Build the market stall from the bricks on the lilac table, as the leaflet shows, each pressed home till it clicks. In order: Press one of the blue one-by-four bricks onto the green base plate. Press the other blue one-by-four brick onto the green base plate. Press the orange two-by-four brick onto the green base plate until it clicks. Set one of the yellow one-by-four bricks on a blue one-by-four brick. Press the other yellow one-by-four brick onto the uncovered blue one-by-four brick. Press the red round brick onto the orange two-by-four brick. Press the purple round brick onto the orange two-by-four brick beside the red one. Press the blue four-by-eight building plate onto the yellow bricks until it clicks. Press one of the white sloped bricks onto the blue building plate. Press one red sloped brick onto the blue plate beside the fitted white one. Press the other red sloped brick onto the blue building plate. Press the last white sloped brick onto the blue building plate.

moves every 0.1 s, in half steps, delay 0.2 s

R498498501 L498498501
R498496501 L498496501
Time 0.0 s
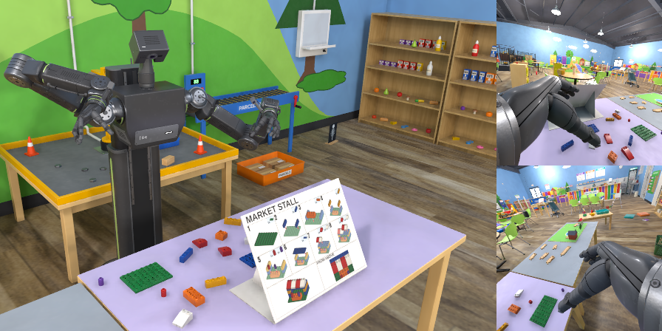C522 R386625602550565443425500434081t513490603i518589604m503590605r489590602l476588586e310588659 L517639664451554432440536572081t513510603i518411604m503411605r489410602l476412586e509677763

R498490501e502490499 L498490501e500492500
R498480501e502480499 L498480501e500482500
R500470503e502468499 L500470503e500470500
R498460504e502460499 L500458503e500460500
R498450504e500452500 L500448503e502452499
R498438501e500446503 L498438501e503444498
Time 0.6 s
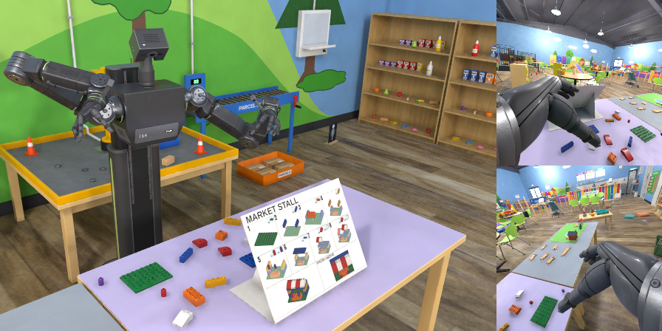C522 R386622601550566443425500434081t513490603i518589604m503590605r489590602l476588586e310585659 L517637664451554432440536572081t513510603i518411604m503411605r489410602l476412586e509674763

R498434501e500444503 L497436502e505442496
R498438501e501444502 L498440501e503444498
R498444501e500446500 L498444501e502446499
R498446501e502446499 L498446501e499446498
R498444501e502446499 L498444501e500446500
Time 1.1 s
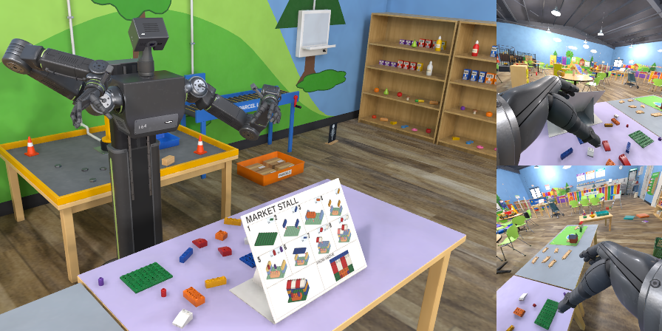C522 R386610602550566443425500434081t513490603i518589604m503590605r489590602l476588586e310575659 L517625664451554432440536572081t513510603i518411604m503411605r489410602l476412586e510663763

R498446501e500446497 L500446503e500448500
R498446504e500446500 L500444503e500446500
R498446504e502446499 L500446503e500448500
R500448503e502446499 L498446501e499448498
R498448501e500446497 L497448502e499448498
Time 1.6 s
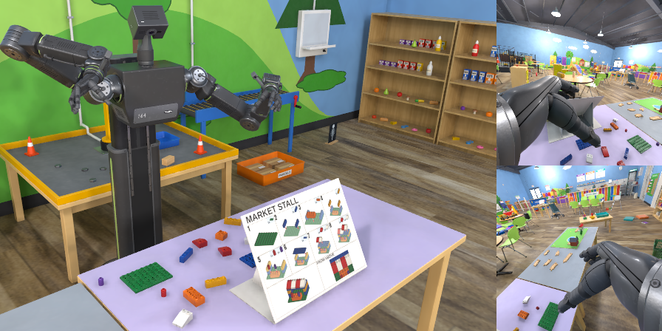C522 R386599601550566443425500434081t513490603i518589604m503590605r489590602l476588586e310564659 L517614664451554432440536572081t513510603i518411604m503411605r489410602l476412586e510652763

R498446501e502446499 L497444502e500446500
R498446501e500446500 L498446501e500446500
R497446502e500446500 L498446501e500448500
R497444502e500446500 L498444501e499446498
R498442501e502444499 L500442503e499444498
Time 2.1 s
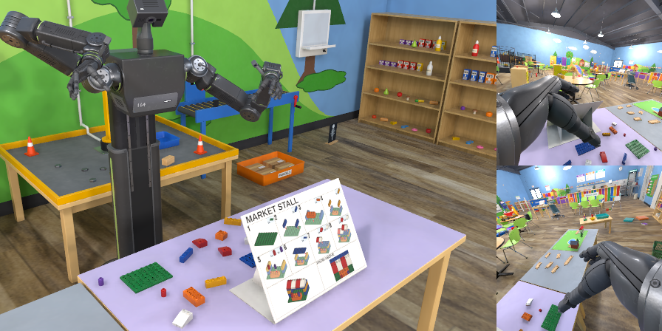C522 R386588601550566443425500434081t513490603i518589604m503590605r489590602l476588586e310553659 L517603664451554432440536572081t513510603i518411604m503411605r489410602l476412586e510641763

R498442501e502442499 L500442503e500444500
R500442503e502442499 L500442503e500444500
R500444503e502444499 L498444501e500444500
R498444504e502446499 L497444502e500446500
R497446502e500446497 L497446502e500448500
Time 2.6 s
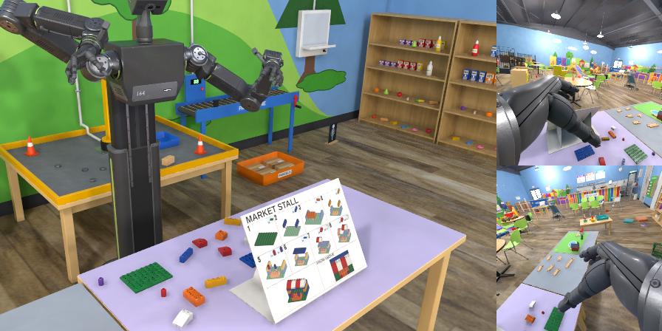C522 R386577601550566443425500434081t513490603i518589604m503590605r489590602l476588586e310541659 L517592664451554432440536572081t513510603i518411604m503411605r489410602l476412586e510630762

R498444501e502444499 L497444502e500446500
R498446501e502444499 L498446501e500446500
R498444501e502444499 L498444501e500446500
R498444504e502446499 L500444503e499446498
R498448504e500446497 L500448503e497448500
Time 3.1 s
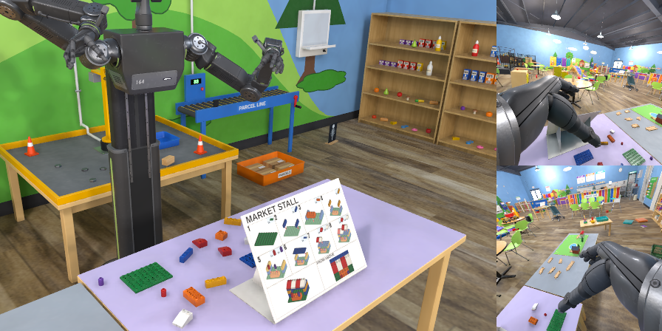C522 R386566601550566443425500434081t513490603i518589604m503590605r489590602l476588586e310530659 L517581664451554432440536572081t513510603i518411604m503411605r489410602l476412586e510619763

R498456504e501446494 L500456503e495452504
R498466501e501456494 L498466501e495462504
R498478501e502470496 L497476502e497474502
R498488501
hold
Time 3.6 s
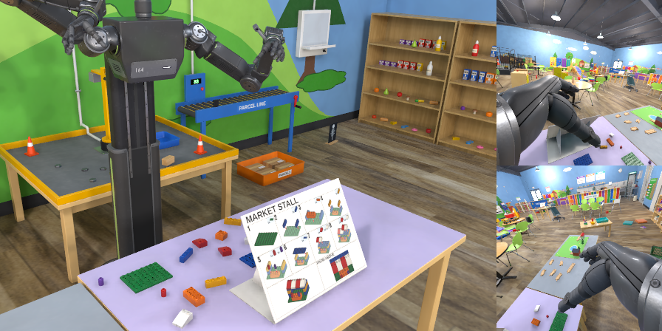C522 R386556602550565443425500434081t513490603i518589604m503590605r489590602l476588586e310519659 L517571664451554432440536572081t513510603i518411604m503411605r489410602l476412586e509608763

hold
hold
B503500500
B510500501
B518501503
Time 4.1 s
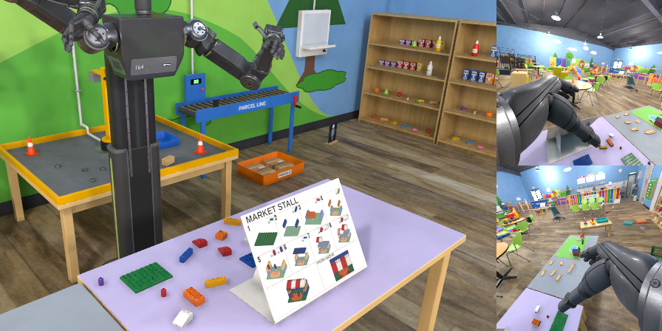C522 R386555601550566443425500434081t513490603i518589604m503590605r489590602l476588586e310517659 L517569664451554432440536572081t513510603i518411604m503411605r489410602l476412586e509607763

B526502504
L507504493 B533502505
B540502506
B545502506
B550502507
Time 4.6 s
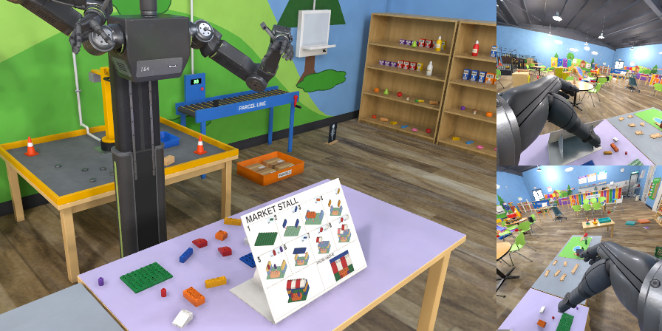C522 R396555592551565444426500433081t513490603i518589604m503590605r489590602l476588586e318517649 L526569657452554431439536571081t513510603i518411604m503411605r489410602l476412586e516607756

B554502508
B557503508
B558503508
B558503508
B558503508
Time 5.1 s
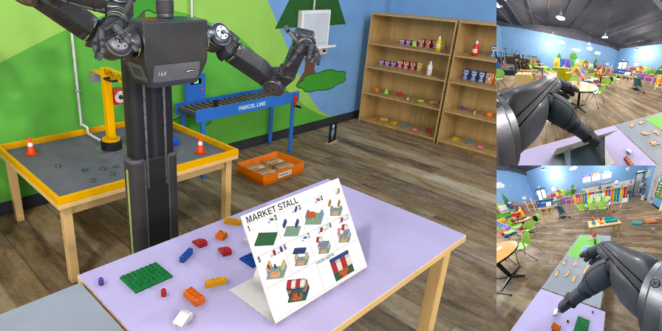C522 R419555570552565445428500431081t513490603i518589604m503590605r489590602l476588586e338517626 L547569638454554430437536569081t513510603i518411604m503411605r489410602l476412586e534607738

B556503508
B552502508
B548502507
B543502506
B536502505
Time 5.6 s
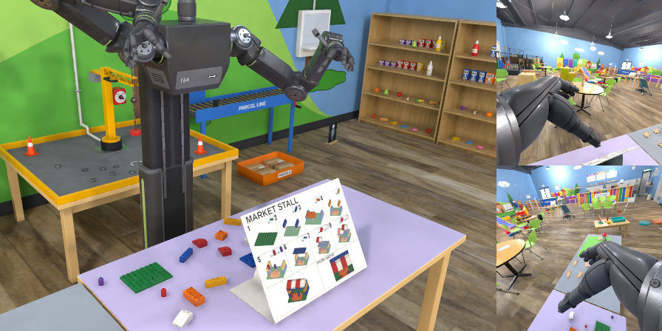C522 R445555548554566447430500429081t513490603i518589604m503590605r489590602l476588586e362518602 L570570620456554429435536567081t513510603i518411604m503411605r489410602l476412586e553607720

B529502504
B522501503
B515500502
hold
hold
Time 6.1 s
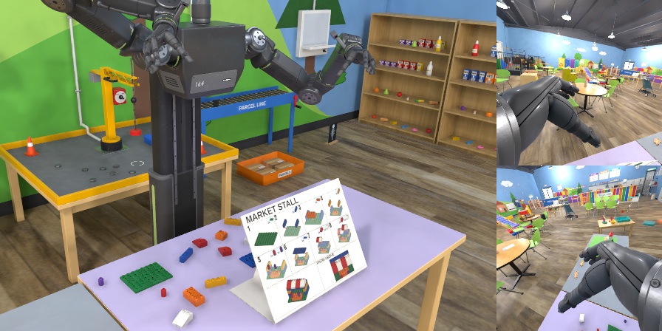C522 R458555536554566448431500428081t513490603i518589604m503590605r489590602l476588586e376518588 L583570610457554428434536566081t513510603i518411604m503411605r489410602l476412586e566607709

hold
hold
hold
hold
hold
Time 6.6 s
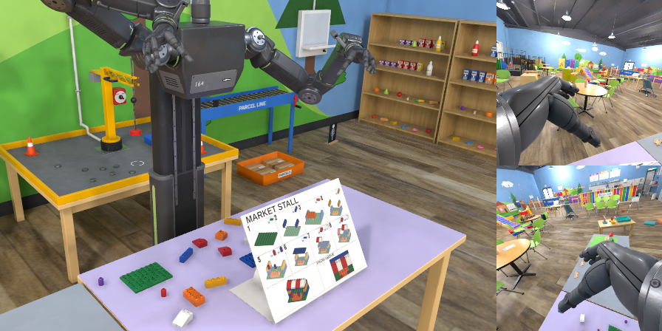C522 R458554536555565448431500428081t513490603i518589604m503590605r489590602l476588586e377518586 L583569610457554428434536566081t513510603i518411604m503411605r489410602l476412586e567607708

hold
hold
L491506501505496496500
L489514498510494493500
L486522495516490491500
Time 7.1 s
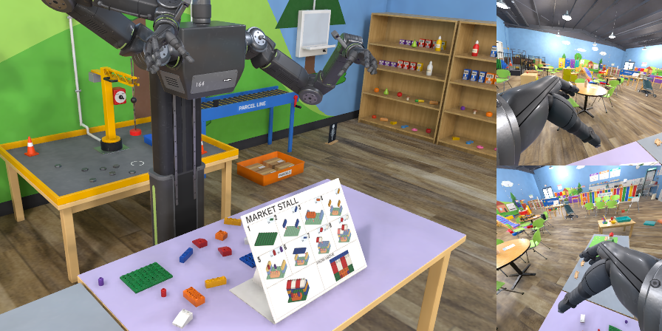C522 R458555536555566448431500428081t513490603i518589604m503590605r489590602l476588586e377517586 L583569610457554428434536566081t513510603i518411604m503411605r489410602l476412586e567607708

L485526493519490489500
L484526495522488489500
L482526496522488489500
L481528494523486491500
L481528494524486492500e516476498
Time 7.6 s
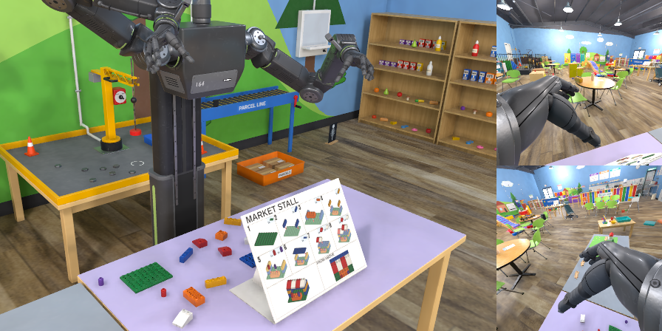C522 R459555536555566448431500428081t513490603i518589604m503590605r489590602l476588586e377517586 L581575609466565432432532566081t513510603i518411604m503411605r489410602l476412586e568605708

L483528493525484494500e522464499
L483528493525484494500e526456501
L483528493526484496500e526454496
L483528493528484497500e525456487
L483528493529484499500e524458478
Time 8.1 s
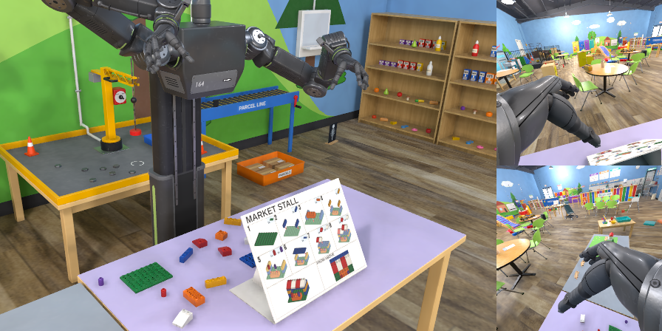C522 R459555536555566448431500428081t513490603i518589604m503590605r489590602l476588586e377517586 L578581607476578442426525563081t513510603i518411604m503411605r489410602l476412586e571600708

L483530493527484500500e522458472
L481530491528482502500e527442476
L481530491528482502500e532414479
L481530491530482503500e534392483
L484532495529480506500e529380479
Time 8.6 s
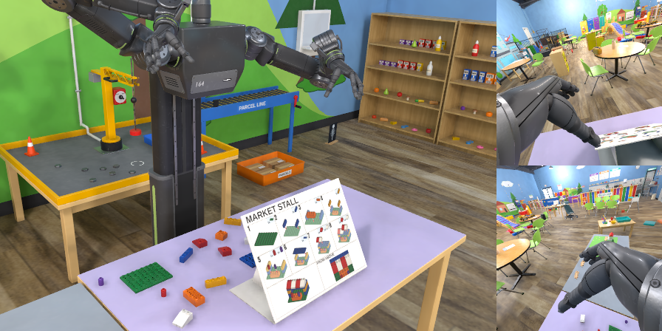C522 R459555536555566448431500428081t513490603i518589604m503590605r489590602l476588586e377517586 L574588605482588456419513557081t513510603i518411604m503411605r489410602l476412586e576591704

L485532496529478509500e523378474
L486532495529478509500e516382461
Re503498500 L486532495530476511500e508390453
L486532495530476511500e499396444
L486534495531474512500e494412437
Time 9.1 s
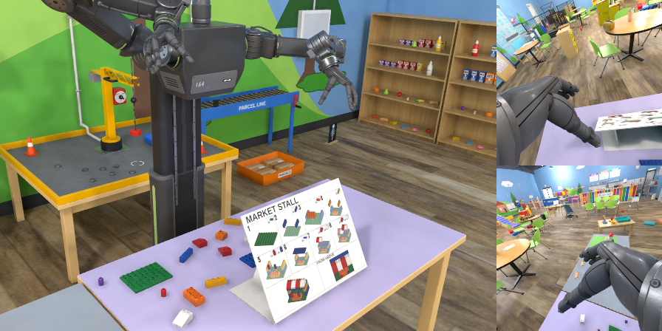C522 R459555536555565448431500428081t513490603i518589604m503590605r489590602l476588586e377518586 L571595603483594472411498546081t513510603i518411604m503410605r489410602l476412586e582568699

L487534492529474513500e490424435
L485534493529474516500e486436433
L485534493527472517500e484448433
L485534493528470519500e482458434
L485534493527470520500e482466437
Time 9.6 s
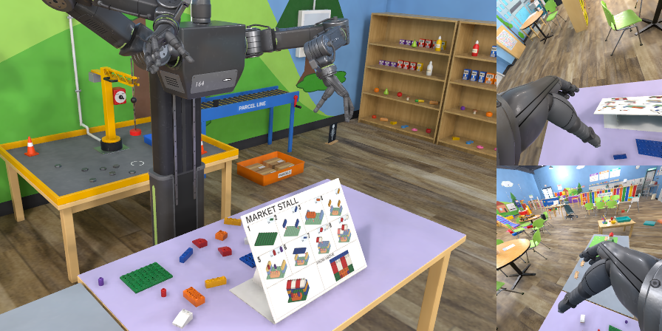C522 R458555536555566448431500428081t513490603i518589604m503590605r489590602l476588586e377517586 L568603602477597488406481527081t513510603i518411604m503410605r489410602l476412586e581550687

L486536491525470521500e482478437
L484536492524468522500e482486441
L484538492523468525500e482492444
L485538493522466526500e483496448
L485538493520466528500e482498451
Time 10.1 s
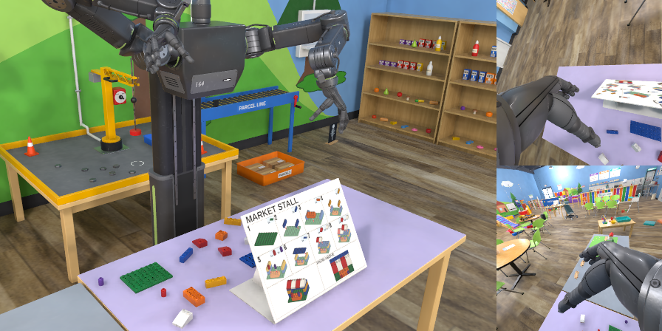C522 R458555536555566448431500428081t513490603i518589604m503590605r489590602l476588586e377517586 L565611600463593500407463501081t513510603i518411604m503410605r489410602l476412586e577544674

L486536495520466528500e483502453
L486536495517464527500e485506459
L486536495515464528500e486510461
L486538495514464529500e488514467
L486538498513464528500e489516468
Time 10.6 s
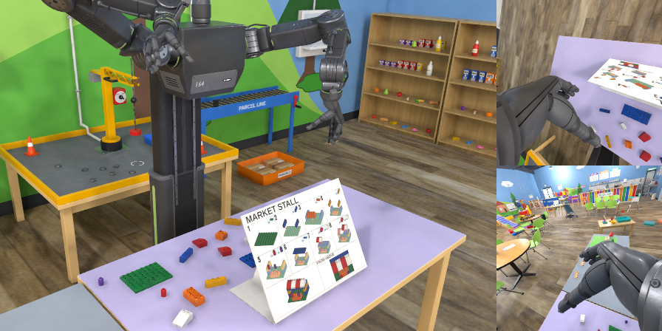C522 R458555536555566448431500428081t513490603i518589604m503590605r489590602l476588586e377517586 L561618599445584501419448473081t513510603i518411604m503410605r489410602l476412586e574544664

L487538499511464529500e492520476
L488536497508462529500e499532481
L488536497508462529500e503540490
L486534498508462529500e506546495
L488532501506466525500e507542500
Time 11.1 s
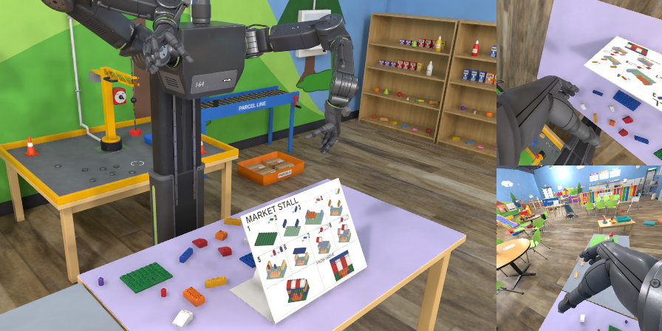C522 R458555536555566448431500428081t513490603i518589604m503590605r489590602l476588586e377517586 L557626597429569490445436447081t513510603i518411604m503410605r489410602l476412586e572549658

L491526501504472522500
L494516502502482513500
hold
hold
hold
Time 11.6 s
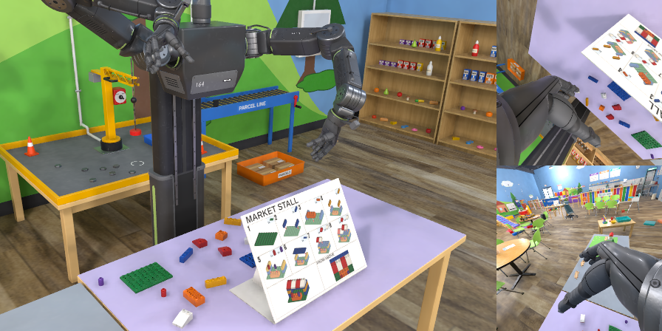C522 R458555536555566448431500428081t513490603i518589604m503590605r489590602l476588586e377517586 L556631596423560479464431437081t513510603i518411604m503410605r489410602l476412586e573555659

hold
hold
hold
L499498506
hold
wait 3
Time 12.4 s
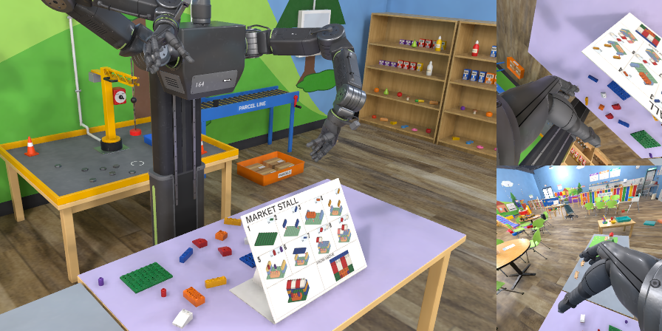C522 R458555536555566448431500428081t513490603i518589604m503590605r489590602l476588586e377517586 L555631596423560479464431437081t513510603i518411604m503410605r489410602l476412586e573555659

hold
Ri501500500r500493501l500499501
Rm501500500r500468497l501483506
Ri502500500m502500500r501447475l505456499
Rr502454458l506447476
Rr502476461l504464460
Rr501495479
Rr500500491
